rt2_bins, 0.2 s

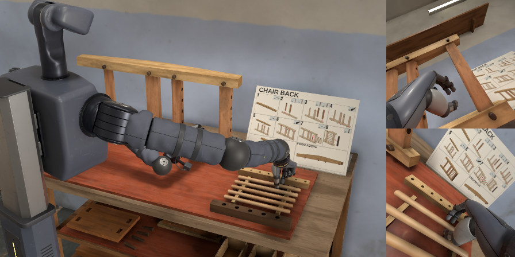R 661 -404 39, 1 0 -100, 96 27 1, 22, tips 15 29 124, 24 65 126, 6 65 125, -10 40 66, -22 39 60. L 627 -74 134, 94 -6 -33, -33 -9 -94, 21, tips 15 -29 124, 24 -64 125, 6 -65 125, -10 -40 66, -22 -39 60. Base. Camera -703 -1148 1000, 69 58 -43, 64 -77 -1

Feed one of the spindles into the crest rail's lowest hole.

0 128 128 125 128 128 128 197 128 128 128 128 128 128 128 128 128 128 128 128 128 128 128 128 128 128 128 128 128 200 128 128 128 128 128 128 128 128 128 128 128 128 128 128 128 128 128 128
